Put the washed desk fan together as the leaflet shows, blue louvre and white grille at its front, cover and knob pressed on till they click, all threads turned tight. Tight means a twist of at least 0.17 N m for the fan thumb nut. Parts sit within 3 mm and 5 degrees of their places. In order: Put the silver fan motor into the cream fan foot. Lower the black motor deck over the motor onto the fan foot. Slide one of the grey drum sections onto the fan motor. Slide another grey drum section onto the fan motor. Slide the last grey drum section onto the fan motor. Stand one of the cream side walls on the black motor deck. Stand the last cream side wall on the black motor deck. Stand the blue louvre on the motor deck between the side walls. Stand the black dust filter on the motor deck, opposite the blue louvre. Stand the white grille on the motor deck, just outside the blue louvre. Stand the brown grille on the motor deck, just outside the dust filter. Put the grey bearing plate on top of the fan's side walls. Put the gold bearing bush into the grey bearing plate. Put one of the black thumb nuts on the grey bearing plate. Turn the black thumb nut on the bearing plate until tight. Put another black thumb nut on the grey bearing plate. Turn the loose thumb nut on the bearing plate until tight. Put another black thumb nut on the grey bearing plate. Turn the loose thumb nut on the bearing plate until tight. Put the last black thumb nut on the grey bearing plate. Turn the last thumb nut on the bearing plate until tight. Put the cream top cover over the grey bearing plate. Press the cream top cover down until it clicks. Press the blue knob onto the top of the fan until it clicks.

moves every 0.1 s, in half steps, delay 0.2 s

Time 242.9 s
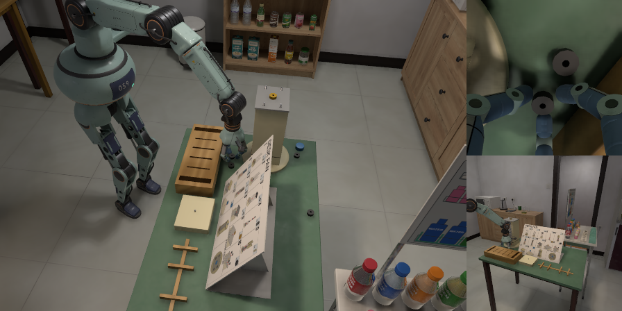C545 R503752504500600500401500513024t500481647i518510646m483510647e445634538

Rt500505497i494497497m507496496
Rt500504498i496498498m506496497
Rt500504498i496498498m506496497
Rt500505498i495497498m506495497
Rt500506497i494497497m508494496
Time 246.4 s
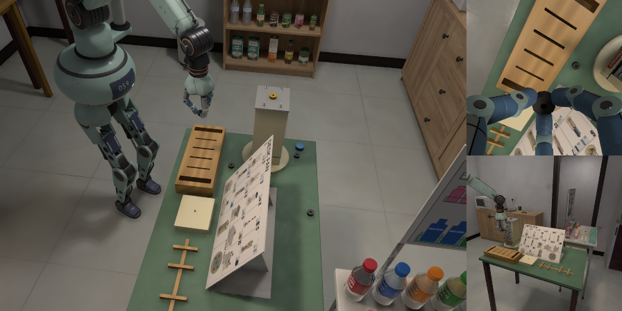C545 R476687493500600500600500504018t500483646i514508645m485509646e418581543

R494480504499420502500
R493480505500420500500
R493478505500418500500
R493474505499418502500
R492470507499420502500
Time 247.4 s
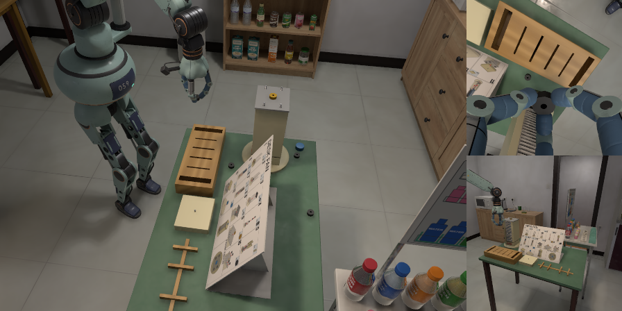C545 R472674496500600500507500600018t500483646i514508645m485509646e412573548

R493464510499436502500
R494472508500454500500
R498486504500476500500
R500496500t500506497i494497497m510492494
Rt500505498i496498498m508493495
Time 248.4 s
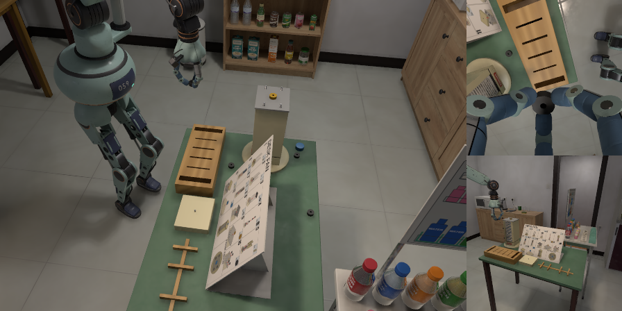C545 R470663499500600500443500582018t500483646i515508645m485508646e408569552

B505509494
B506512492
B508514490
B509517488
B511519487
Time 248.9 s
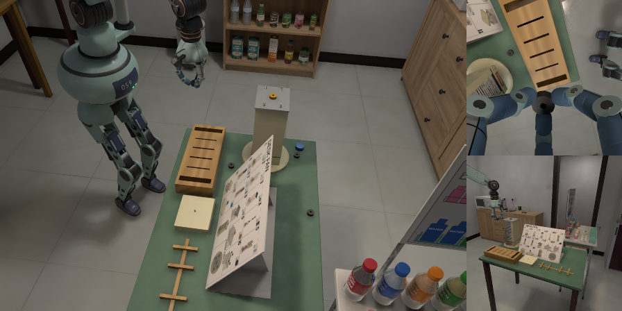C545 R472663499500600500445500583018t500483646i515508645m485508646e411569554

B512521486
B513523484
B514525482
B516527481
B517528480
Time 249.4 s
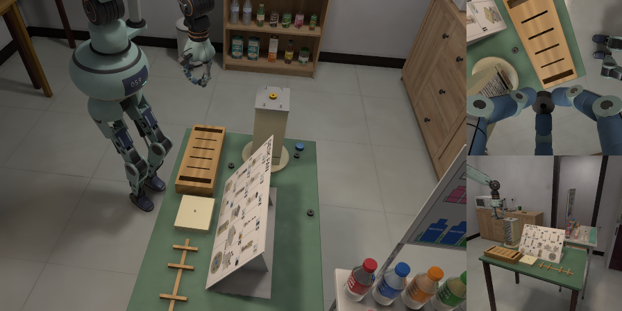C545 R477663501500600500449500586018t500483646i515508645m485508646e420569558

B518530479
B518532478
B519534476
B520535475
B521536475
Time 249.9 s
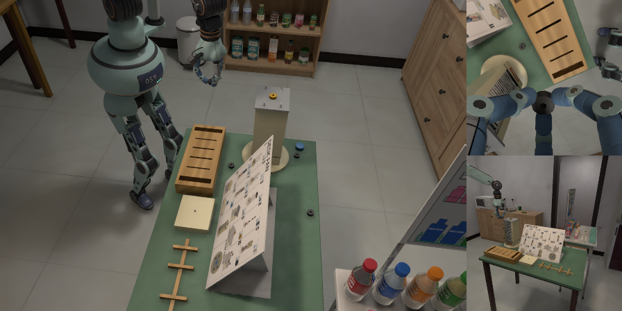C545 R486663502500600500456500590018t500483646i515508645m485508646e433569564

B522536475
B522537474
B522538473
B522539473
B523539472
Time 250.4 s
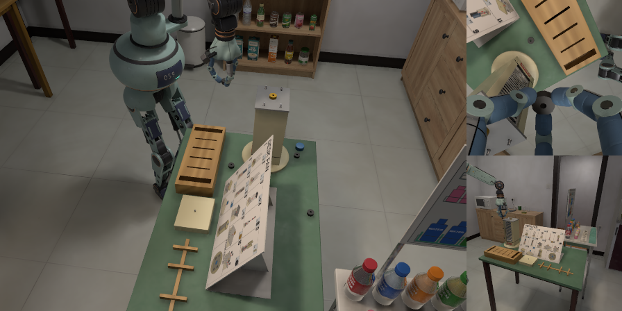C545 R499663503500600500466500594018t500483646i515508645m485508646e454569570

B523539472
B523539473
B523538473
B523538473
B522538473
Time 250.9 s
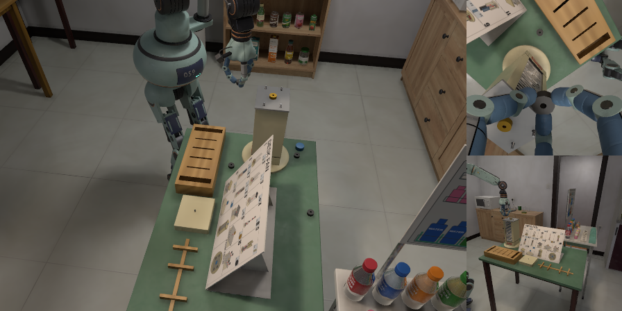C545 R509663502500600500475500597018t500483646i515508645m485508646e470569574

Ri496498499m508494496 B522538474
B521537474
B520535475
B520533476
B519533477
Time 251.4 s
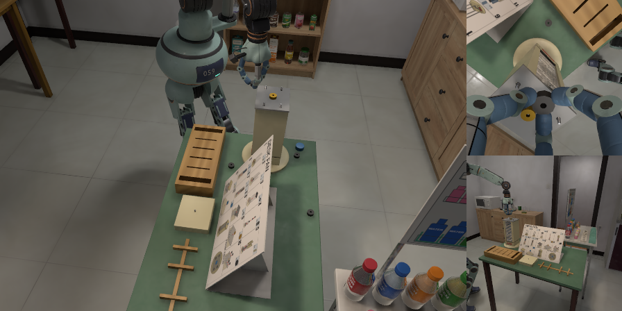C545 R522663501500600500486500599019t500483646i515508646m485508646e492569576

B518531478
B517530479
B516528481
B515526482
B514524483
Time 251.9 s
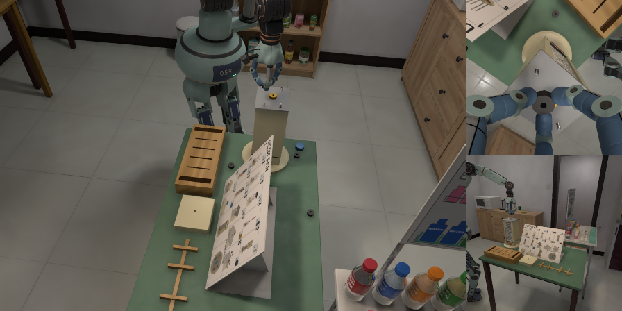C545 R531663498500600500494500600019t500483646i515508646m485508646e508569576

B513522485
B511519487
B510517488
B508515489
B507513491
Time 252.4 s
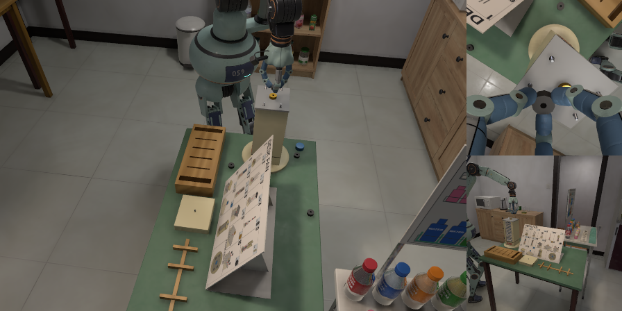C545 R537663496500600500500500600019t500483646i515508646m485508646e516569575

B506510493
B504507495
B503505497
hold
hold
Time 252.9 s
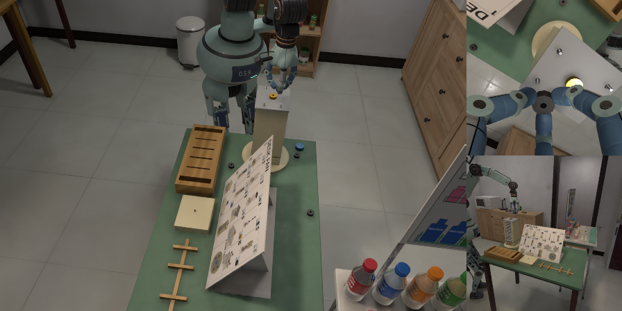C545 R541663495500600500503500600019t500483646i515508646m485508646e522569574

hold
R507516495500498500500
R514530489500494500500
R512536490
R503532495
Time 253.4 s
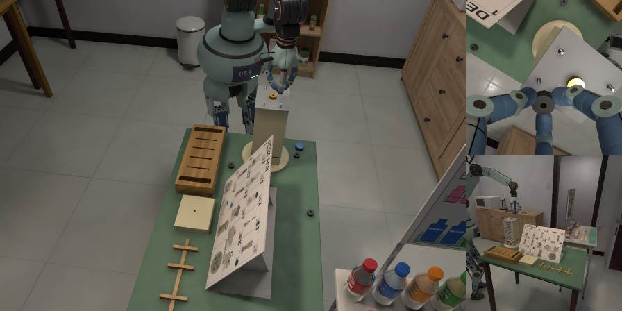C545 R542665494500600500502500600019t500483646i515508646m485508646e524570572

R498520502
hold
hold
hold
hold
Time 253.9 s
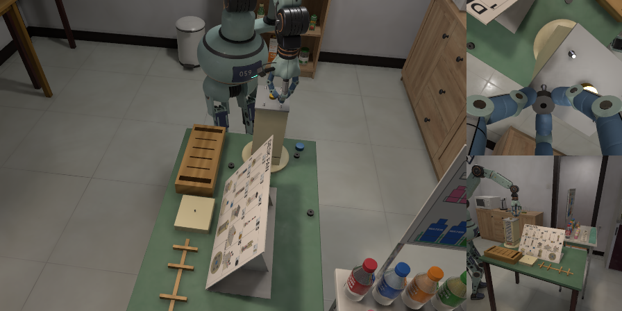C545 R543671494500600500501500600019t500483646i515508646m485508646e524571571

R502504500
R502510500498500502500
R502512500
R502510500499500504500
R502510502
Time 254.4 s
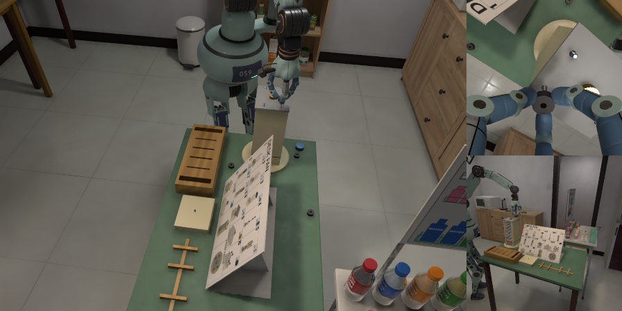C545 R543672494499600499501501600019t500483646i515508646m485508646e525572571

R500512502
R500512500
R500512500
R500512500
R500510500
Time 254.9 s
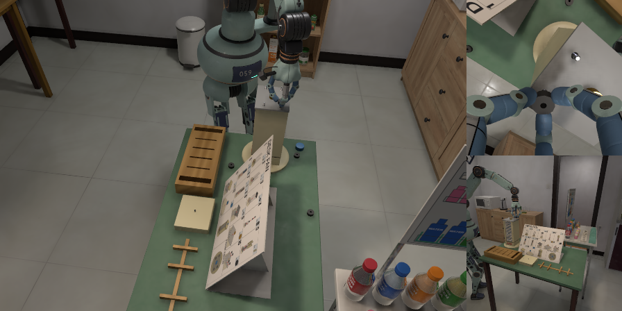C545 R543675494497600499501501600019t500483646i515508646m485508646e526573570

R500510500
R500508500t500506497i495498497m507494496
R500506498
Rt500508497i492497496m509493495
R500500500t500508497i491496496m510492495
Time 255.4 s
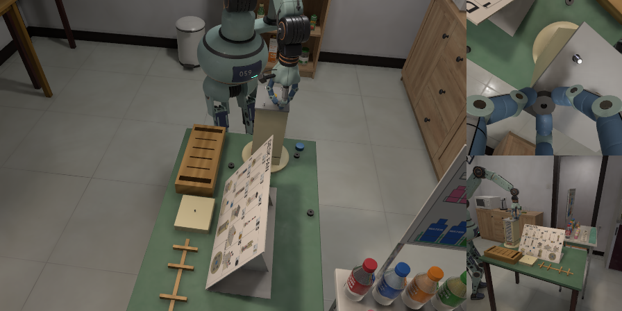C545 R543678494497600499501501600018t500483646i515508645m485509646e526573569

R502500500m510492494
hold
Rt500508496
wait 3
R502500500500532500500
R502500500498574500500
R502500500498598498500
R502500500496604499500
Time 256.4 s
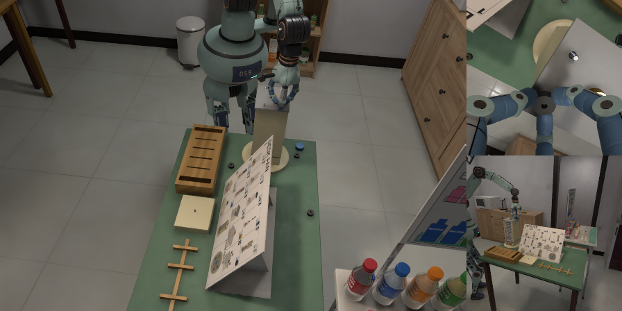C545 R543677494497600499518501598018t500484646i515508645m485509645e526573569

R502500498496604499500
R502500498498604498500i490497496m509491495
R502500498497606496500
R502500498498604498500
R502500498498606498500
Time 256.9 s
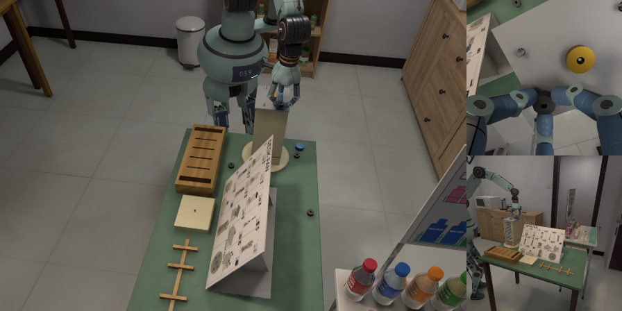C545 R543678494497600499595503532018t500483646i515508645m486509645e526573569

R502500498496606499500
R499500496496606499500
R500500498498606498500
R500500498498606498500
R500500498498606498500
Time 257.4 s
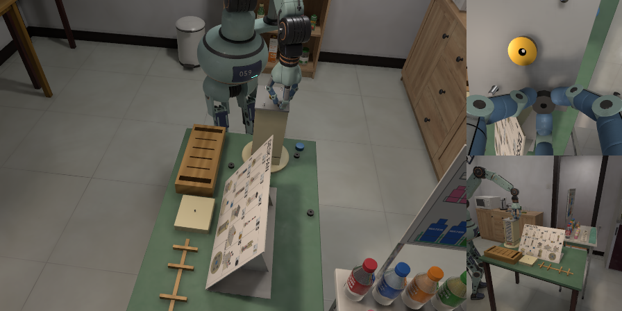C545 R544678494497600499578502438018t500483646i515508645m485508646e526574569

R500500498496606499500
R500500500496604499500
R500500500496604499500
R500500500498604498500
R500500500498602498500
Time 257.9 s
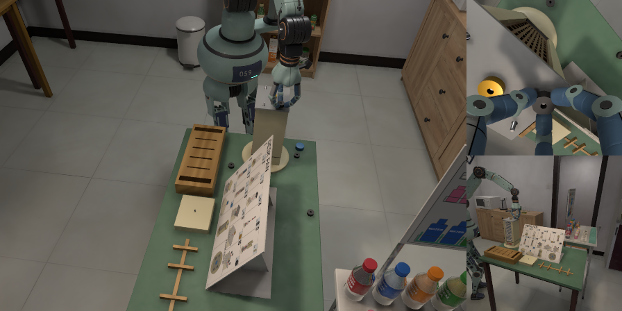C545 R544678494497600499500499400018t500483646i514508645m485508646e526573569

R500502500498604498500
R500500500496604499500
R500500500496604499500
R500500502498604498500
R502502502497604496500
